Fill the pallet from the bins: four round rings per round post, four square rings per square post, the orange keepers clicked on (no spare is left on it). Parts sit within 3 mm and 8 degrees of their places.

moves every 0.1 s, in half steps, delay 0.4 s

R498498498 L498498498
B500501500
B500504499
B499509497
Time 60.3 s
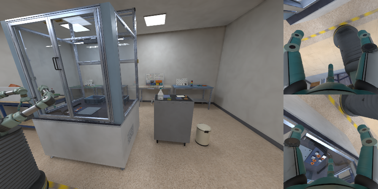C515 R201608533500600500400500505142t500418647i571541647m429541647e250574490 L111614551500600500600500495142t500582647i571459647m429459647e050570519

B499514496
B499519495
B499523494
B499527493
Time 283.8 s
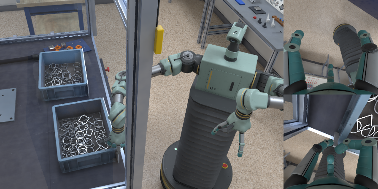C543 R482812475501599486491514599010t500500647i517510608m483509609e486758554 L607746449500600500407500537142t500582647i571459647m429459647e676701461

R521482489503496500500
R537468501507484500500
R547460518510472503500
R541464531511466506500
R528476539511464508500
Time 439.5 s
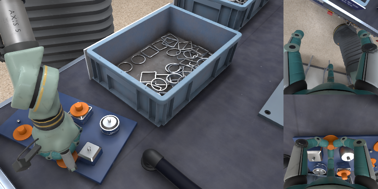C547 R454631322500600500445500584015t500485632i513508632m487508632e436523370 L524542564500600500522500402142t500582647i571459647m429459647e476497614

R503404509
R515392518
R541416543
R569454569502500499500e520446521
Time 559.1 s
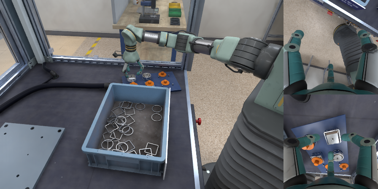C541 R484652482498600496556504583061t500461641i533519640m467519640e555601474 L574579257500600500427500568142t500582647i571459647m429459647e642534242

R519450383497478497500i495498500m505497500e479492492
R519460381496478499500t500503500i496498500m504497500e472496488
R518472377496480499500t500505500i496498500m504497500e469500485
R521484375496480499500t500506500m504498500e458502478
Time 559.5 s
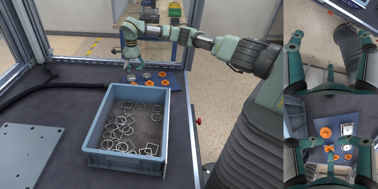C541 R487639463500600497546503589036t500473633i522512633m478513633e556595475 L574579256500600500427500568142t500582647i571459647m429459647e642534242

R521494373497480497500t500505500
R521502375497480497500t500504500
R521512375496480499500t500500499i498498499m502499499
R518520377496478499500t500504497i493496496m506496496
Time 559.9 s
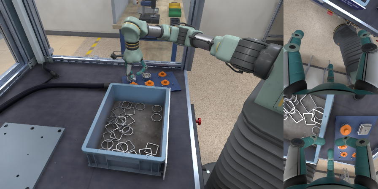C541 R491634438501600495532504595023t500478633i516510633m484509633e551595473 L574579256500600500427500568142t500582647i571459647m429459647e642534242

R520526377496478499500t500501499i498499499m501499499
R520530379496478499500t500504499i496498498m504498498
R520534379496480499500t500500502i504502502m497502502
R517534380496480499500m497502502
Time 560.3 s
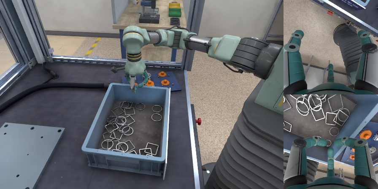C541 R494636417503600495520505598018t500480632i514508632m486508632e541596467 L574579256500600500427500568142t500582647i571459647m429459647e642534242

R516530393496482499500t500499501
R515526407496484501500
R514524417496486501500
R513526419494486500500
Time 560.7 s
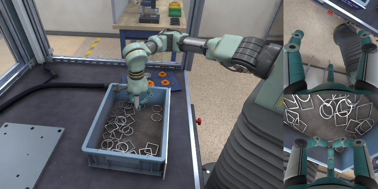C541 R497643394505600494507505600016t500483632i514508632m487508632e528593458 L574579256500600500427500568142t500582647i571459647m429459647e642534242

R514528415494484498500
R515538419494486498500e445408382
R511544435
R508538461
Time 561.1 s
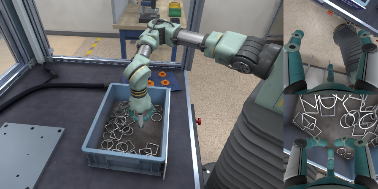C541 R499649375506600494495506600019t500482632i515509632m485509633e516571446 L574579257500600500427500568142t500582647i571459647m429459647e642534242

R505522483
hold
hold
hold
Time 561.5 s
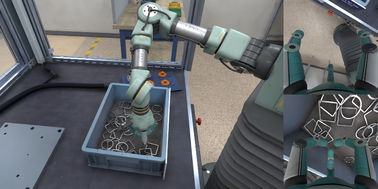C541 R501657365507600493490507599019t500482632i515509632m485509633e508559428 L574579256500600500427500568142t500582647i571459647m429459647e642534242

R502496499500498500500
hold
hold
hold
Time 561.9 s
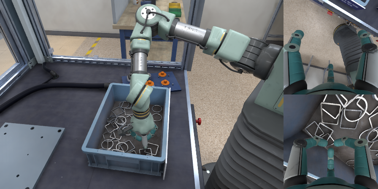C541 R501657364507599492490509599019t500482632i515509632m485509633e507559427 L574579257500600500427500568142t500582647i571459647m429459647e642534242

hold
hold
hold
R503496503
hold
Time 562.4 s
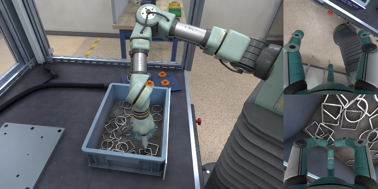C541 R501657364507599492489508599019t500482632i515509632m485509633e507559427 L574579256500600500427500568142t500582647i571459647m429459647e642534242

hold
hold
R504516499505500505500
R507534496510500511500
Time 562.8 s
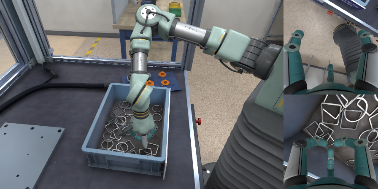C541 R501657365507599492489508599019t500482632i515509632m485509633e507559427 L574579256500600500427500568142t500582647i571459647m429459647e642534242

R510542494511500511500
R508538494508500510500e481500439
R505530497504500507500e486498451
R504522501503500505500e490498460
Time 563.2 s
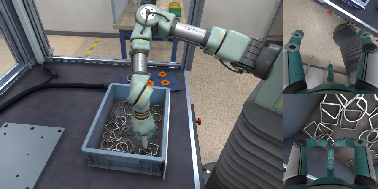C541 R502662364503600496489504599019t500482632i515509632m485509633e506559424 L574579257500600500427500568142t500582647i571459647m429459647e642534242

R503514503
R503508503
R504504501
R502502499t500504500i496498500m504498500
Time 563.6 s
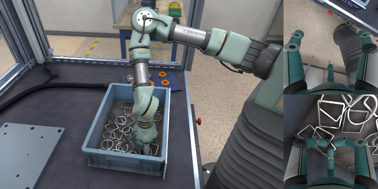C541 R502667364499600499489500599019t500482632i515509632m485509633e503559415 L574579256500600500427500568142t500582647i571459647m429459647e642534242

R502500499t500505500
Rt500505500i496498500m504497500
Rt500504500i496498500m504497500
Rt500504500i496498500m504497500
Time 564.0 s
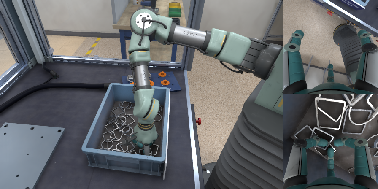C541 R502669364499600500489500599018t500483632i515508633m485509633e503559414 L574579256500600500427500568142t500582647i571459647m429459647e642534242

Rt500504500i496497500m505498500
Rt500499500i496497500m505497500
Ri495497500m505497500
Rt500501499i499499499m501499499
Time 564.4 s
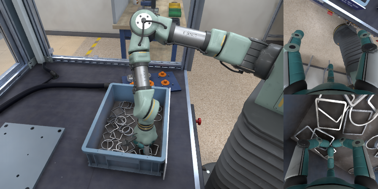C541 R502669364499600500489500599006t500489633i509506633m491505633e503559414 L574579256500600500427500568142t500582647i571459647m429459647e642534242

Rt500506497i496498495m504497495
Ri496498495
R502494501
R503490505i495497497m505496496
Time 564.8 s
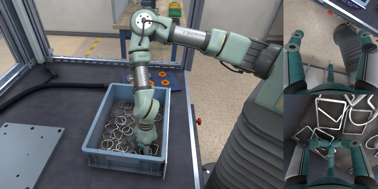C541 R502669364499600500489500599003t500488633i507504634m494504634e503559414 L574579256500600500427500568142t500582647i571459647m429459647e642534242

R498486522t500505497i495496496
R493484544t500506497i494496496m506495495
R489488563t500506496i494495495m507495494
R489494572t500507496i493495495
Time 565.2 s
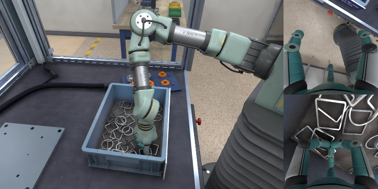C541 R502669364499600500489500599001t500490632i507505632m494505632e503559414 L574579256500600500427500568142t500582647i571459647m429459647e642534242

R490502568i492494494m508494493
R491506558t500508495i492494493m509494492
R491510549i491494493m510493492
R493510542
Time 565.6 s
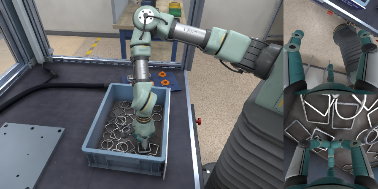C541 R500667374499600499489501599001t500490633i506505632m494505632e507560426 L574579256500600500427500568142t500582647i571459647m429459647e642534242

R497506528t500505496i495496495m506495494
Rt500499498i502500498m498500498
Rt500494500i507503501m492503500
Rt500494500i508503501
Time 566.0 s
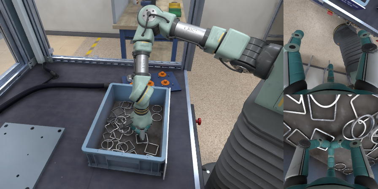C541 R498669384499600499489501599001t500490633i506505632m494505632e510563435 L574579256500600500427500568142t500582647i571459647m429459647e642534242

Rt500495501
hold
hold
hold
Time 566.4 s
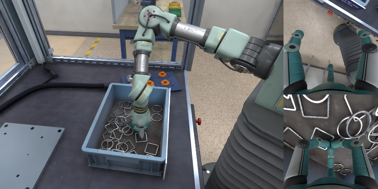C541 R497670385499600500489500599011t500486632i511507632m489506632e511563436 L574579256500600500427500568142t500582647i571459647m429459647e642534242

R502478501501500498500
R502462499
R503456495500510500500
R504466493500520500500t500496500i503502500m496502500
R504476493500532500500t500488500i511506500m489507500
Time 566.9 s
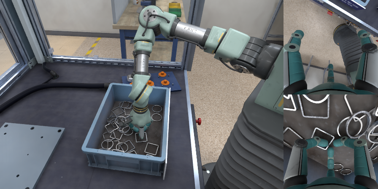C541 R497669385499600500489500599016t500484632i514508632m487508632e511563437 L574579256500600500427500568142t500582647i571459647m429459647e642534242

R503480490500538500500t500483503i517510505m482510505
R503482488500542500500t500485505
R503484488500544500500m491505504
R505484489500544500500
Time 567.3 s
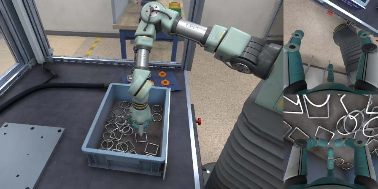C541 R497663384500600500500500600024t500479633i517510632m483510632e512560438 L574579256500600500427500568142t500582647i571459647m429459647e642534242

R506484487500544500500
R504484486500544500500
R504484486500544500500
R503484488500542500500t500499500
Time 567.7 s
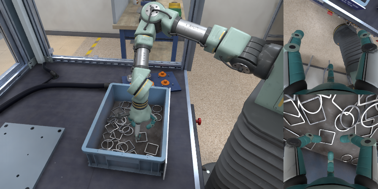C541 R497660381500600500531500595056t500464638i531518637m469518637e512561438 L574579256500600500427500568142t500582647i571459647m429459647e642534242

R503484488500536500500
R502490492500524500500
hold
hold
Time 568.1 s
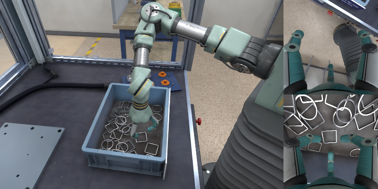C541 R498658379500600500556500583056t500464638i531518637m469518637e512560437 L574579256500600500427500568142t500582647i571459647m429459647e642534242

hold
hold
hold
hold
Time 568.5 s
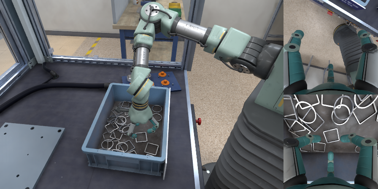C541 R497657378500600500562500578056t500464638i531518637m469518637e511560436 L574579256500600500427500568142t500582647i571459647m429459647e642534242

R503518503
R503538503
R503548503499502502500
R502540501
R502530501
R504522501
R504512501
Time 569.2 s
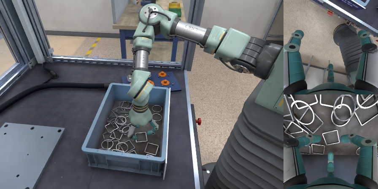C541 R498664378500600500563500578056t500464638i531518637m469518637e510562434 L574579256500600500427500568142t500582647i571459647m429459647e642534242

R504506501
R502502501
Rt500502498i496498495m504498495
Rt500513495i490494495m510494495
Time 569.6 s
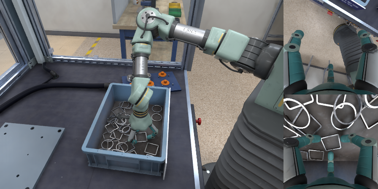C541 R497669378499600500563501578056t500464638i531518637m469518637e508564432 L574579256500600500427500568142t500582647i571459647m429459647e642534242

Rt500503499i490494496m506496498
Rt500503500i496498500m504498500
Rt500502500i495497499m505497499
R502496501502500501500t500504499i495497498m506497498
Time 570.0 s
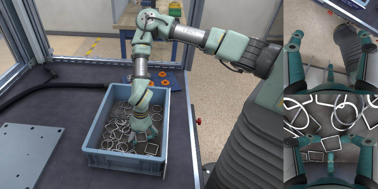C541 R497669378499600500563501578050t500468635i529517635m471517635e508564431 L574579256500600500427500568142t500582647i571459647m429459647e642534242

Rt500505498i494496497m507496497
R504494501
R504492501t500507498i492495497m508495497
R504488501t500507497i491495496m509494496
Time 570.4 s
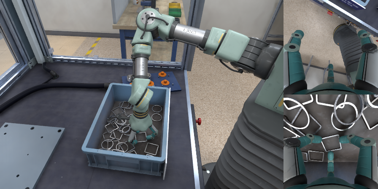C541 R497669378499600500563501578050t500466636i528516636m471516636e508564431 L574579256500600500427500568142t500582647i571459647m429459647e642534242

R503480503
R502460509t500509496i490494495m511493495e514496526
R500442516t500510496i489493495m512493495e524498544
R500444525e529512555
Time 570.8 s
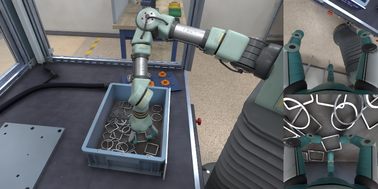C541 R497668378499600500563501578050t500466637i528516636m471516636e508563431 L574579256500600500427500568142t500582647i571459647m429459647e642534242

R500456531t500511495i487492494m513492494e530530558
R500470531500498500500t500512495i486492494m514491494e526530544
R500474531500496500500i485491493m515491493e515468514
R499472535t500513494m515490492e509420490
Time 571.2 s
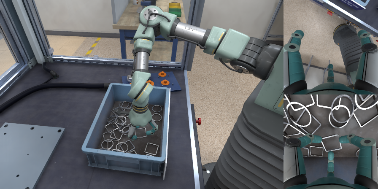C541 R497660380499600500563501578050t500466637i528516636m472517636e513564439 L574579256500600500427500568142t500582647i571459647m429459647e642534242

R496462547502498501500t500514494i484490492m516490492e515398490
R497456567t500515493i483490491m516489491e532406504
R493448587501498498500i483489491m517489491e547410519
R490442601t500516492i482489490m518488490e557414526
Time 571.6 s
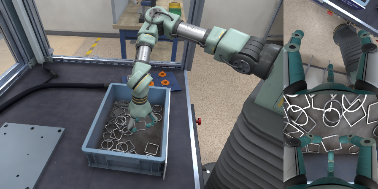C541 R496655386499600499561501579050t500466637i528516636m472516636e517561444 L574579257500600500427500568142t500582647i571459647m429459647e642534242

R491444603501496498500
R491452587t500517491i481488489m519487489
R496464563t500518491i480487488m520487488
R499478533
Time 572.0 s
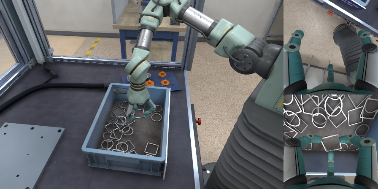C541 R494645403500600499561501580050t500466637i528516636m472516636e525543447 L574579256500600500427500568142t500582647i571459647m429459647e642534242

hold
hold
R502498501
hold
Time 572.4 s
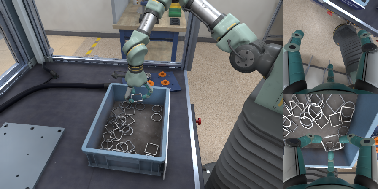C541 R493640414500600500560500580050t500466637i528516636m472516636e533535451 L574579256500600500427500568142t500582647i571459647m429459647e642534242

hold
hold
hold
hold
hold
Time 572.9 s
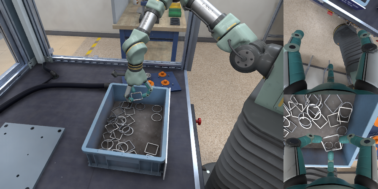C541 R493640414500600500560500580050t500466637i528516636m472516636e533535451 L574579256500600500427500568142t500582647i571459647m429459647e642534242

hold
R502496499
hold
Ri481486489m519486489
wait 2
R501490521
R498482547499500502500
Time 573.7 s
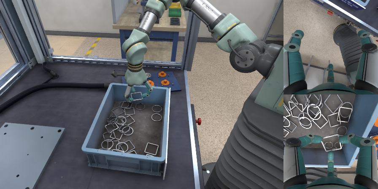C541 R493640414500600500560500580050t500466637i528516636m472516636e533535450 L574579256500600500427500568142t500582647i571459647m429459647e642534242

R493472579
R490470601
R487478617
R486488621499500502500
R486500621
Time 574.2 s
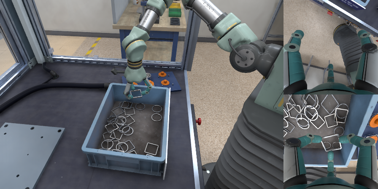C541 R492637421500600500560500580050t500466637i528516636m472516636e537533453 L574579256500600500427500568142t500582647i571459647m429459647e642534242

R486508621
R487518619500500500500
R487528617
R488534615499500502500
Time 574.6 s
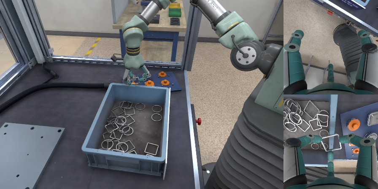C541 R489635443499600499560502580050t500466637i528515636m472516636e544533459 L574579257500600500427500568142t500582647i571459647m429459647e642534242

R489538613
R490546609499502502500
R490554599t500519490m518485489
R494558569
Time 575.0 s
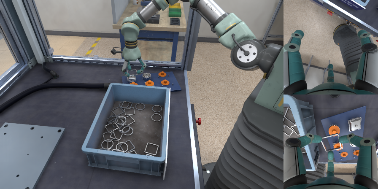C541 R486641468499600498560503580050t500466637i528515636m472516636e545541464 L574579256500600500427500568142t500582647i571459647m429459647e642534242

R498552537
R501534513
hold
hold
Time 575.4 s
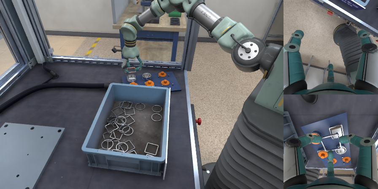C541 R484650483498600497561503580050t500466637i528515636m472516636e542553467 L574579257500600500427500568142t500582647i571459647m429459647e642534242

hold
Rt500519489i482486489
hold
hold
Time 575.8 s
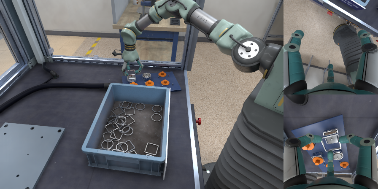C541 R484655485498600498560503580050t500466637i528515636m472515636e540556467 L574579256500600500427500568142t500582647i571459647m429459647e642534242

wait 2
R504510501498498501500
R503522503497498503500
R503528503
R503524503
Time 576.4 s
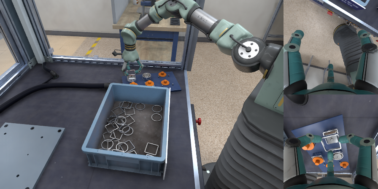C541 R484655485498600498560503580050t500465637i528515636m472515636e540556467 L574579256500600500427500568142t500582647i571459647m429459647e642534242

R502520501t500520489i483486490
R502516501
R502508501
R504502499t500515493i487489493m514489493
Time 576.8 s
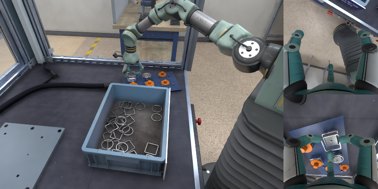C541 R484660485497600496560505580050t500465637i528515636m472515636e540560467 L574579256500600500427500568142t500582647i571459647m429459647e642534242

R504500499t500505498i495496498m505496498
Rt500499501i501500501m499500501
Rt500498502i502501503m498501503
Rt500496504i503502505m497502505
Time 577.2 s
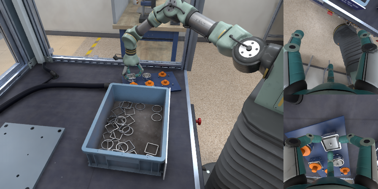C541 R484662485497600497560505580050t500465637i528515636m472515636e539561467 L574579256500600500427500568142t500582647i571459647m429459647e642534242

Rt500495505i504503505m496503505
Rt500497503i503503503m497503503
Ri502503501m498502501
Rt500500499i502502500
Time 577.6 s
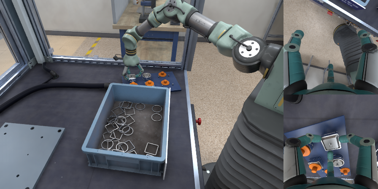C541 R484663485497600497560505580054t500463640i530516638m470516639e539561467 L574579256500600500427500568142t500582647i571459647m429459647e642534242

R502498501m499501500
R502494501t500500499m499501500
R502472499
R508448500t500502498i497498495m503499495
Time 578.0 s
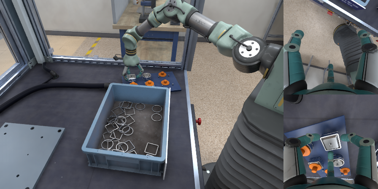C541 R484663485497600497560505580062t500460643i533519641m467519642e539561467 L574579256500600500427500568142t500582647i571459647m429459647e642534242

R533430509502500499500t500509494i490494491m510495491
R563430519505500497500t500512491i490494492m510494492e552440516
R595452525i491495495m509495495
R615480528501500498500i494497499m506496499
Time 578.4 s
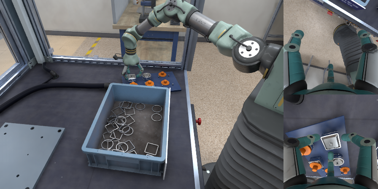C541 R485657485497600497560504580059t500462641i532518639m468518639e540559467 L574579256500600500427500568142t500582647i571459647m429459647e642534242

R626498534501500498500t500502499i495498500m505497500
R627504536t500503500i496498500m504497500
R628504534501500498500t500506500i497498500
R624502533501500498500t500504500i499499499m502499499
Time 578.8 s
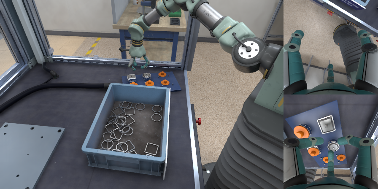C541 R499650489498600499560502580036t500473633i522513632m478513633e552547471 L574579256500600500427500568142t500582647i571459647m429459647e642534242

R607500526t500507497i493496495m508496495
R581500522t500500499i498499499m502499499
R546500512t500504497i493496496m507496496
R521500506t500499502i503501503m496502503
